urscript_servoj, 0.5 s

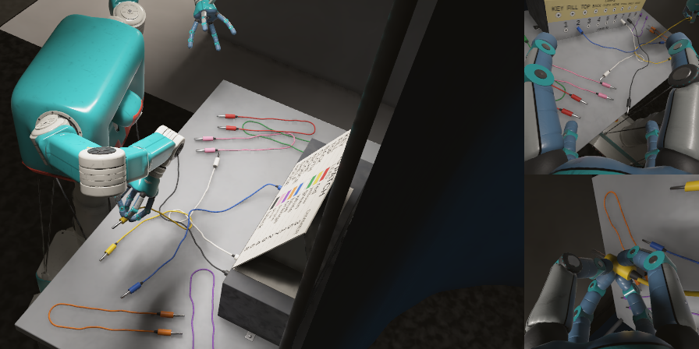R joints 120 68 -113 138 117 -103 61, 241 -348 229, -31 -63 -72, 86 14 -49, 9, tips 0 -8 118, 17 0 122, 0 15 122, -4 0 116. L joints 80 136 -92 133 -3 50 -118, 292 349 298, 42 -82 -39, -23 -51 83, 126, tips 0 73 123, 73 0 123, 0 -73 123, -73 0 123. Torso joints 465. Base. Camera 590 -1265 1513, -2 67 -74, 98 18 13
servoj([2.0960, 1.1925, -1.9736, 2.4040, 2.0472, -1.7963, 1.0567]) # right
rq_move(237) # right
set_thumb([0.000, -0.008, 0.118]) # right
set_index([0.017, 0.000, 0.122]) # right
set_middle([0.000, 0.015, 0.122]) # right
set_ring([-0.004, 0.000, 0.116]) # right
servoj([1.3925, 2.3739, -1.6076, 2.3158, -0.0610, 0.8699, -2.0659]) # left
rq_move(0) # left
set_thumb([0.000, 0.073, 0.123]) # left
set_index([0.073, 0.000, 0.123]) # left
set_middle([0.000, -0.073, 0.123]) # left
set_ring([-0.073, 0.000, 0.123]) # left
set_torso([0.465])
set_base([0.000, 0.000, 0.0000])

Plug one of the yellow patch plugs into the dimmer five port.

servoj([2.4990, 1.0814, -2.0254, 2.2931, 2.1606, -1.8528, 0.6363]) # right
rq_move(255) # right
set_thumb([0.000, -0.002, 0.114]) # right
set_index([-0.006, 0.000, 0.108]) # right
set_middle([0.000, -0.006, 0.109]) # right
set_ring([0.004, 0.000, 0.111]) # right
servoj([1.3921, 2.3730, -1.6096, 2.3157, -0.0615, 0.8682, -2.0683]) # left
set_base([0.000, 0.000, 0.0002])
